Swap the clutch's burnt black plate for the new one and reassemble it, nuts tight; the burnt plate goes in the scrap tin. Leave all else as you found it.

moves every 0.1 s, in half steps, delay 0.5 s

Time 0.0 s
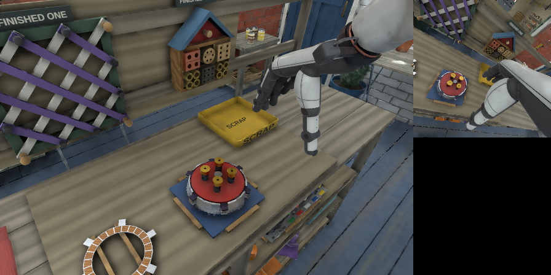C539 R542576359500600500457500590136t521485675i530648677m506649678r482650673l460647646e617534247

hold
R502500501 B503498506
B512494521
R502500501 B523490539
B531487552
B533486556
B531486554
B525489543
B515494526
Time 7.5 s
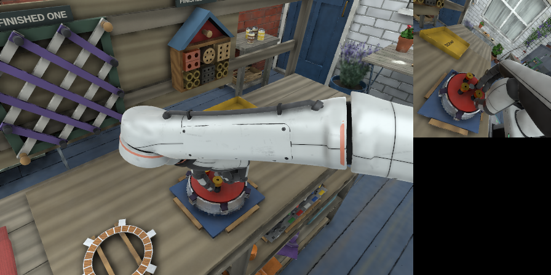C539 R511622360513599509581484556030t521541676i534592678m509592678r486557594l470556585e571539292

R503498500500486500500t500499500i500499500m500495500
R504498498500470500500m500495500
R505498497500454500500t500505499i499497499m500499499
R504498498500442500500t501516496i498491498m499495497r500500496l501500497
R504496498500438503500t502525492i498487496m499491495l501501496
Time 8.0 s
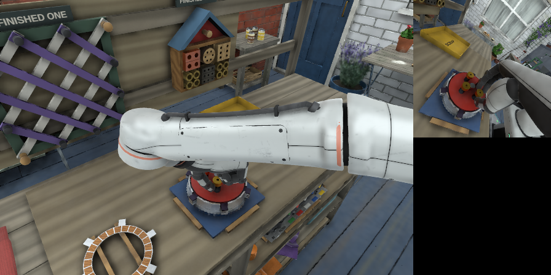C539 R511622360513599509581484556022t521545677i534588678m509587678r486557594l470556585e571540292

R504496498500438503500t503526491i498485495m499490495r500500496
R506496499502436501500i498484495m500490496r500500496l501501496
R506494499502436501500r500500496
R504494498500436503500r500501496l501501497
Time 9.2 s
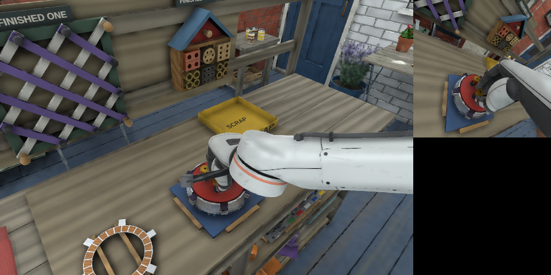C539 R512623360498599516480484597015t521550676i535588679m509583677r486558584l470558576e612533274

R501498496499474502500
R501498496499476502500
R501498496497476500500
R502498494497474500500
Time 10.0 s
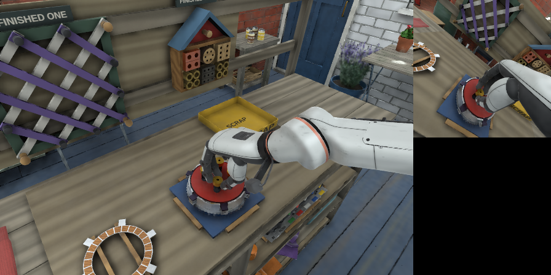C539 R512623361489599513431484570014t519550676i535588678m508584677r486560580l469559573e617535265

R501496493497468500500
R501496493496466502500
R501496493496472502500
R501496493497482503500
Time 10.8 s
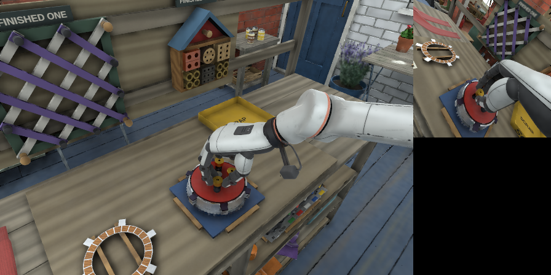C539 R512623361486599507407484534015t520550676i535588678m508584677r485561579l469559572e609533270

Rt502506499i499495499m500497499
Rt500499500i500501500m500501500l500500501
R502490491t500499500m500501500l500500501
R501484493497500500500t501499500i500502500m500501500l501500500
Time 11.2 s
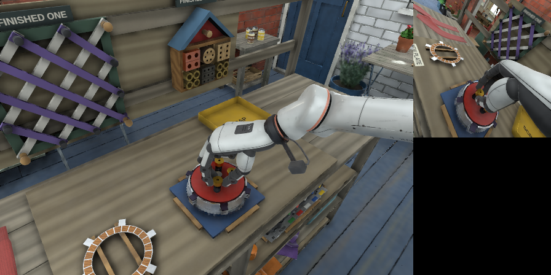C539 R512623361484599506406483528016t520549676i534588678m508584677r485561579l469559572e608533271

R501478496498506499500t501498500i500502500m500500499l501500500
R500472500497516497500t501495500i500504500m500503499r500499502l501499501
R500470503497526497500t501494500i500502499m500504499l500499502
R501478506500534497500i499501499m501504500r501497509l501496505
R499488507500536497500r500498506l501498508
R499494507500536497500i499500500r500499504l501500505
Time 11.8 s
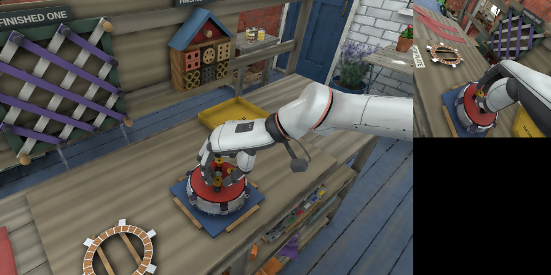C539 R512620360485599505406484530021t520547676i535590679m508588678r485561579l469559573e609533269

R500496510500536497500r500500503l501500504
R501498511500536497500
R501498511500536497500r500500503l500500502
R500500510500536497500r500500503l500500502
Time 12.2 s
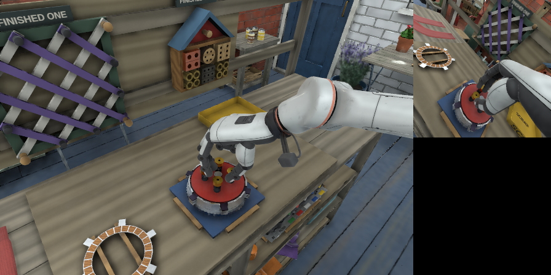C539 R512616362488599507415486551029t521541676i534592678m509592677r486558587l469556578e613534266

R501500511498538496500r500500503
R500500513498540496500r500500503
R500500516497546497500l501500501
R502500517497552497500
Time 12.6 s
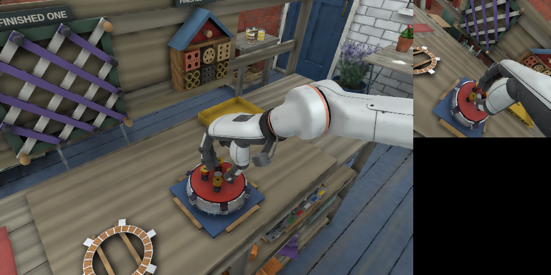C539 R512615364491599509432488572029t521541676i533592678m509592677r486557590l469556582e615534266

R502500520498558496500
R502500520498560496500
R500502518497558497500
R500502518496558499500
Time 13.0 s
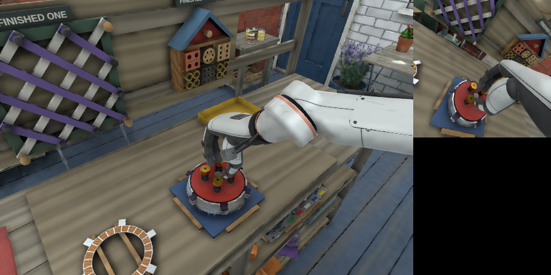C539 R512615366495600508458491590029t521541676i533592678m509592677r486557593l469556584e613533270

R502502520494558498500
R503502518494558498500
R503502518494558498500
R502504517496558499500
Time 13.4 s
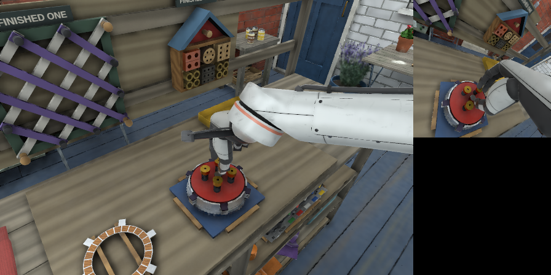C539 R513615371499600507500493600029t521541676i533592678m509592677r486557594l470556585e603532278

R502508517494556501500
R503514515494552501500
R504520511496540499500
R503526505497524500500
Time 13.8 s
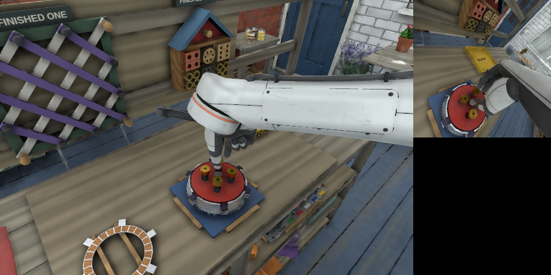C539 R513615375501600503542497591029t521541676i533592678m509592677r486557594l470556585e590534287

R504522501
R504516498500504500500
R504508498
R501504498
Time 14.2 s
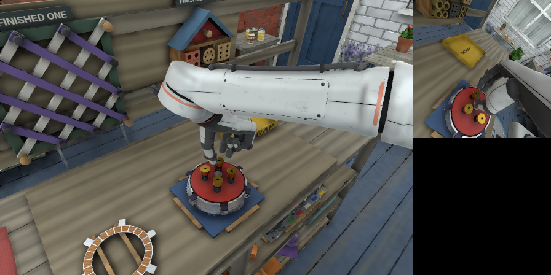C539 R513616378500600501571499571029t521541676i533592678m509592677r486557594l470556585e580537293

Rt501499501
hold
hold
R503500500
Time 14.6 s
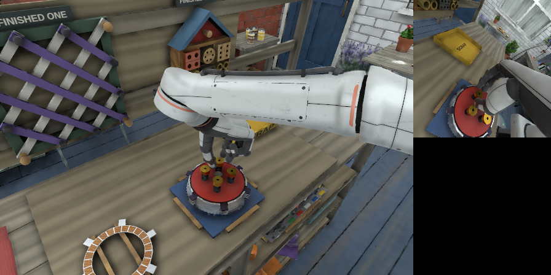C539 R513621378500600501576500565029t521542676i533592678m509592677r486557594l470556585e576539296

Rt501500500
R501502498t500505500i500496500m500496500
hold
R501502498i500496500m500496500
Rt500499500i500496500m500496500
R503498500500488500500i500496500m500496500
R503498500500474500500i500501500m500496500
R503498500500458500500t501503500i500499500m500500499
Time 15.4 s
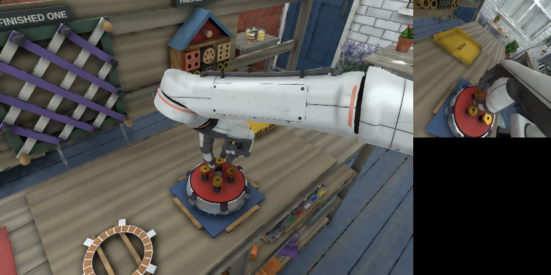C539 R513622378500600500576500565024t521544677i533590678m509590678r486557594l470556585e575539296

R503496500500446500500t501514496i499494498m500496498r500500497l500500498
R503496500499440502500t502523493i498488496m499492496r500500496l500500496
R503496500500436503500t502526490i498486495m499489495r500500496l501500496
R504494501500436503500t501525491r500500496l501501496
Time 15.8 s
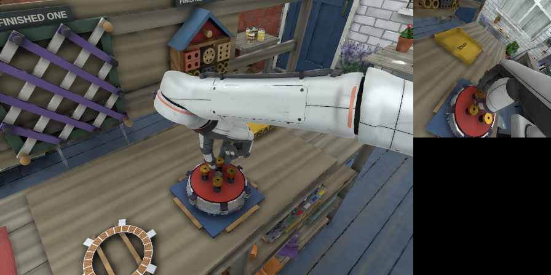C539 R513622378501600500572500570021t521544677i534587678m509585678r486557594l470556585e578538295

R504494501502438501500i498486496m500490496r500500496l501501496
R504494501502438501500r500501496
R503494503500436503500r500501496l500501497
R503496503500440503500r500501496l500501497
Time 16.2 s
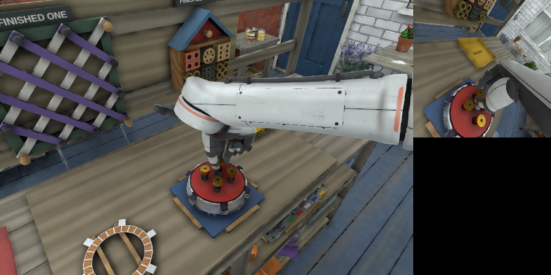C539 R513622378501600499543500590016t522548676i534587678m509583677r486557591l470556583e586535290

R503496500500446503500
R502496501500448503500r499501497l500501497
R502496501499452504500
R502496501499456504500r499502498l500501498
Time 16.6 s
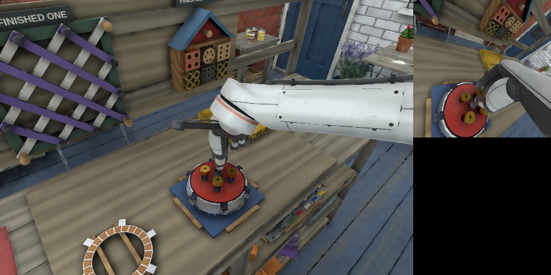C539 R513622378502600500497501600015t522549676i534587678m508583677r486557586l470557578e597533283

R502496501499458502500
R502496501499458502500
R502496501499456502500r500502499
R502498501499454502500
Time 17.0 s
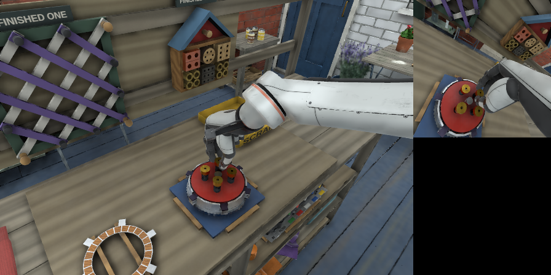C539 R513622379501600500451501587015t522549676i534586678m509583677r486559581l469559574e602532279

R502496501499452502500
R502496501500450503500
R502496501499456502500
R502496501499462502500
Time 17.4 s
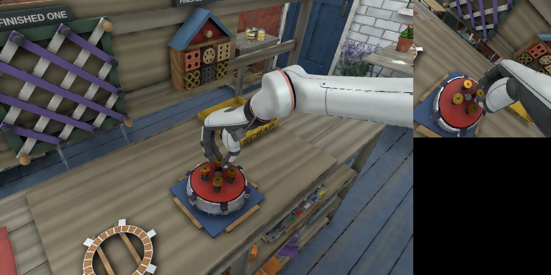C539 R513622379501600500426501567015t522548676i534586678m509583677r485560580l469559572e601532281

R502496501499472502500
R502496501498484499500t500524491i497486495m500491496
R500496500498492499500
hold
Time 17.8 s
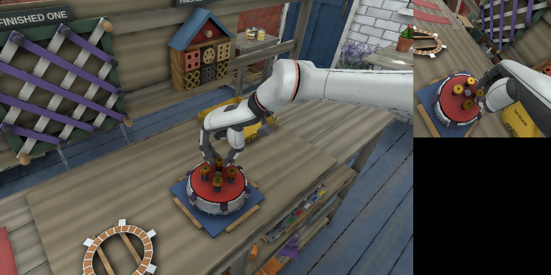C539 R513622379500600501408500540015t522548676i534586678m509583677r486561580l469559572e599533285

hold
Rt499519494i498490496m500494497
R503494500t500506498i499497499m500498499
Rt500499500i500501500m500501500
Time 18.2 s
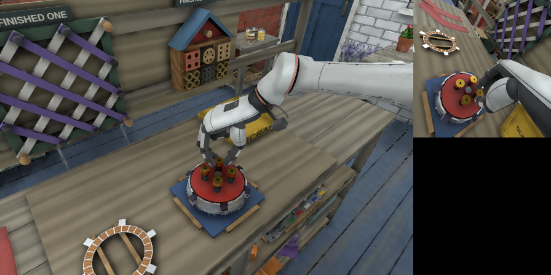C539 R513622379500600500402500519015t522548676i534586678m509582676r486561580l469559572e596534291

R501490498i500501500m500501500
R501484498500502500500t500498500i500501500m500502500
R503476497500508500500t500498500i500501500m500502500
R505474494502522501500t500496500i500504500m500505500r500499502l500499502
R506476492500534503500t499496500i500503500m500506501r500500505
R509482489502544504500r500497508l501497507
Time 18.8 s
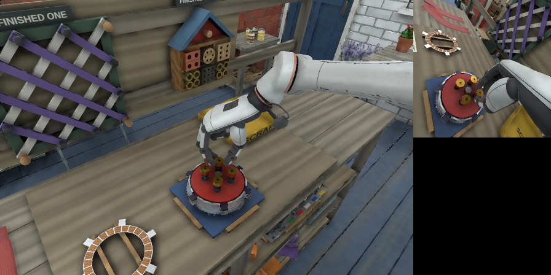C539 R513622380500600500402500518018t523546676i534588678m509584677r486561580l469559572e596534291

R510490488503550503500r500499504l501499504
R511494486503550503500m500501500r500496506l502497505
R510498488503544503500m500501500r500497505l501498504
R507500488504542501500l501498504
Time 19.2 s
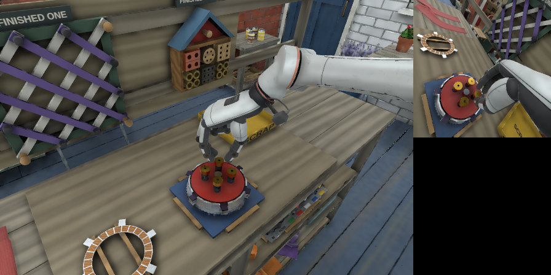C539 R514617379499600500404499530025t522543676i534591678m509588677r486561581l469559573e599533285

R506500489504540501500r500500503
R506498489504540501500r500501502l500501502
R509500489503540500500r500501502
R509500489503540500500l500501502
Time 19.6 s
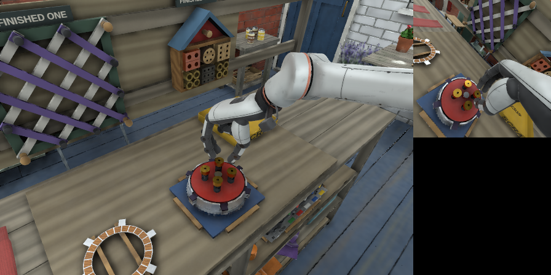C539 R515615377496600502421496562029t522541676i534592678m509591678r486557589l470555579e605532275

R507500488504542498500
R506498489506544499500
R507500488506550499500
R509502486504558498500
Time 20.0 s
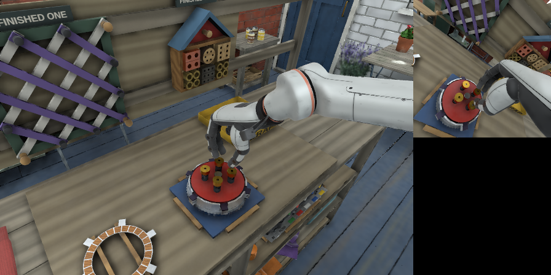C539 R517615375496600505444493582029t522541676i534592678m509592678r486557593l470555583e610533271

R509500486505560497500
R509500486505562497500
R509508486505560497500
R505514488504558495500
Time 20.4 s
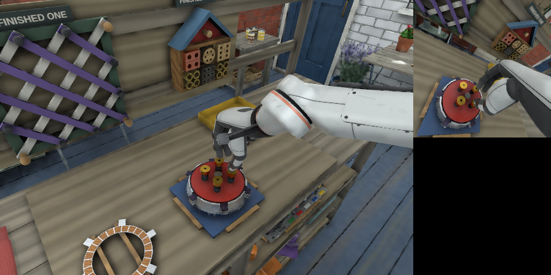C539 R518615372496600508469491595029t522541676i534592678m509592678r486557594l470555585e612533271

R504522493501546496500
R503528497500530497500
R504526498500518497500
R503518500
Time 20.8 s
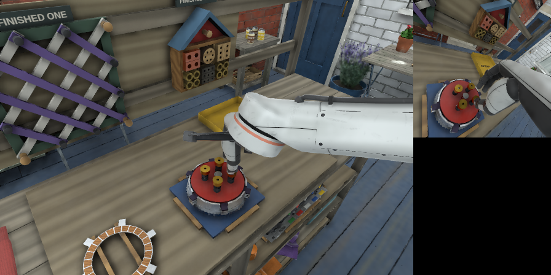C539 R520615369501599514519486597029t522541676i534592678m509592678r486557594l470555585e604532278

R501510498498502499500
R501506498
hold
hold
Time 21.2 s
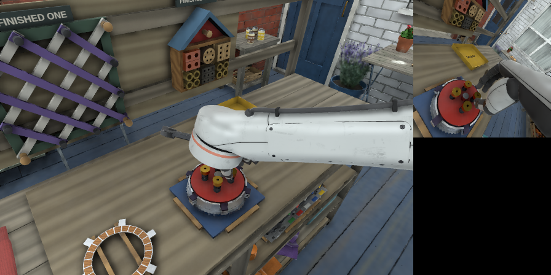C539 R521620368507599515547484587029t522541676i534592678m509592678r486557594l470555585e594533283

R503502500i500498500m500499500
R501504498t500504500i500494500m500495500
hold
R503500500500498500500i500494499m500495500
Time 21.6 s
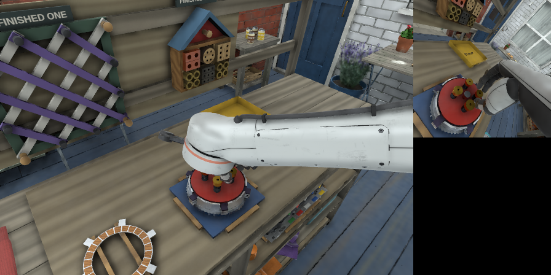C539 R521622368508599514549484586029t522541676i534592678m509592678r486557594l470555585e592533284

R504500498500484500500t500503500i499500499m500495500
R504500498500468500500t500503500m500495500
R506498499500452500500m499500500
R506498499500440500500t500503499i500495499m500498499r500500499
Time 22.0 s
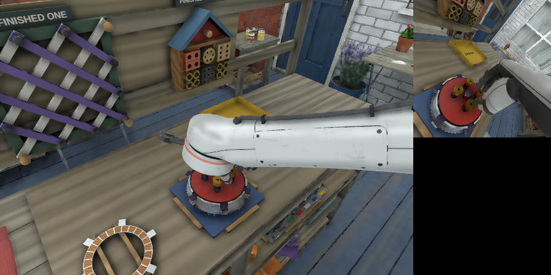C539 R521623368508599514548484586024t522543676i534589679m509589678r486557594l470555585e592533284

R507498501499434502500t500514496i499491498m500494497r500500496l501501497
R506500502500434503500t501524492i498487497m500489495l501501496
R504500501500436503500t501526491i498486496r500500496
R503498500500438503500i498485495m500491496r500500496l501501496
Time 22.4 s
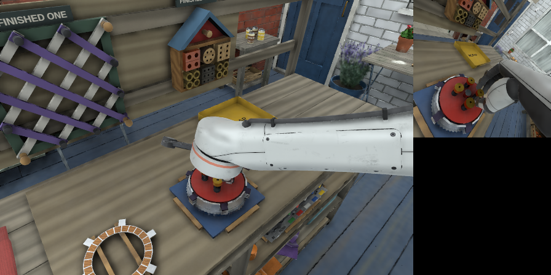C539 R521623368506599515533484593019t522546676i534589678m509584678r486557594l470555585e600532280

R502498501500450503500r500500496
R502498501500464503500t500524492i497484495r500501496l501501497
R500498500502470501500r500501496l500501497
R500500500500472500500
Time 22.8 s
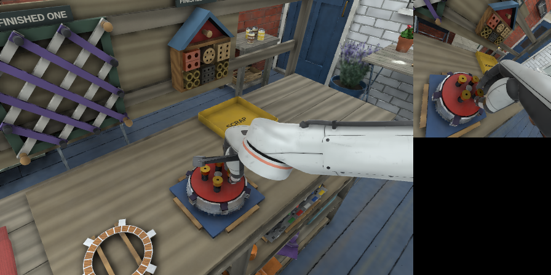C539 R522623368499599515486485598015t523548676i534587678m508581676r486557590l470556581e614533270

R500500500499472502500r499501496l500501497
R500500500499474502500
R501498498499474502500r499501497l500501497
R501498498499474502500
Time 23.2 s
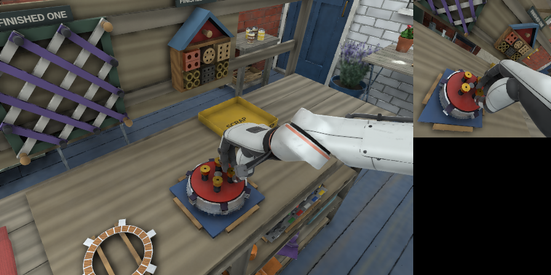C539 R522623369493599514454485587015t523548676i534587678m509581677r486558585l470558577e617535264

R500498500499474502500r500502498
R498498499500474500500
R500498500500470500500
R500498500499466502500
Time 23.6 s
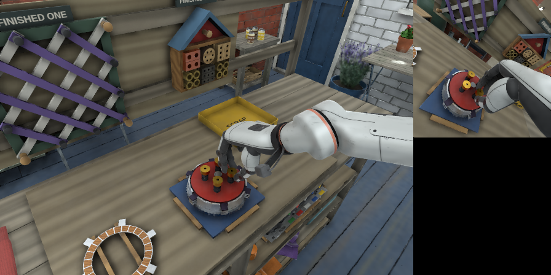C539 R522623369491599512437485576014t522548676i534587678m509581677r486558581l469559574e615535263

R500498500499464502500
R500498500500462503500
R502496501499452502500
R502496501499444502500
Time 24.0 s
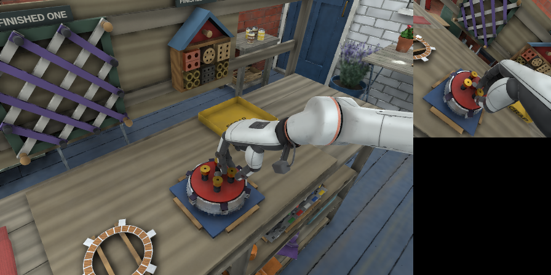C539 R522623369489599511425485565014t522548676i534587678m509581677r486560579l469559572e613534264

R502496501500448500500
R502496501500456500500
R503496500499470502500
R503496500497482500500
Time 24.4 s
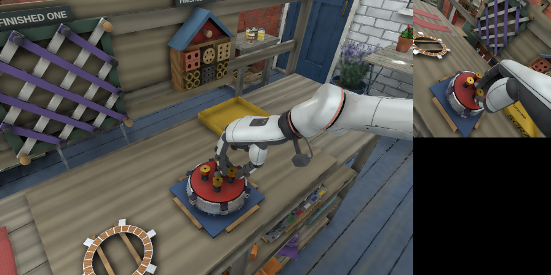C539 R522623370486599507409484539014t522549676i534587678m509582677r486560579l469559572e606533271

hold
R504496498500498500500
Ri497483494m499491496r499501500
hold
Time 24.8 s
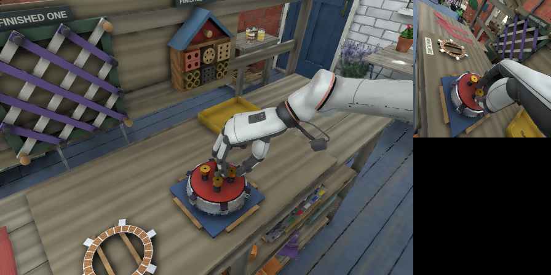C539 R522623370484599502401484504014t521549676i534587678m509582677r486560579l469559572e601533283

Rt502519493i497486495m500493497r500501500
R504494498t501507498i499495498m501498499
Rt500499500i500501500m501501500r500499500
R504492498t500499500i500501500m500501500
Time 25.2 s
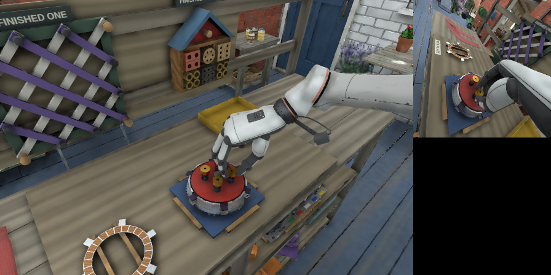C539 R522623370484599500401484498014t521549676i534587678m509582677r486560579l469559572e601533285

R503492497t500498500i500501500m500501500
R503486497500502500500t500498500i500501500m500502499
R501480498500504500500t500495500i500504499m500506499r500500501l500499501
R497472497498516499500t500495500i499503499m500507499r500498506l501498505
R491472498500528497500i499501500m500506501r500499505l500498504
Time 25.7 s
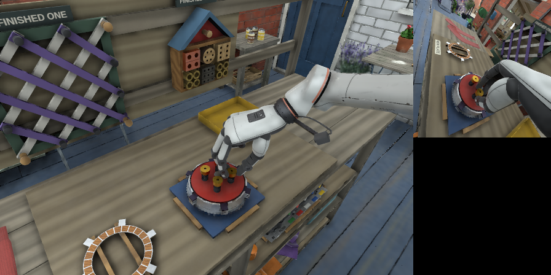C539 R522623370484599500401484498016t521548676i535589679m509583678r486561580l469559572e601533285

R486480498501540496500t501498501m500502501r500498509l501498507
R481490497499548494500i500499500l500499505
R481494497499548494500r500499506l500500504
R484498497501544496500r500500503l501500502
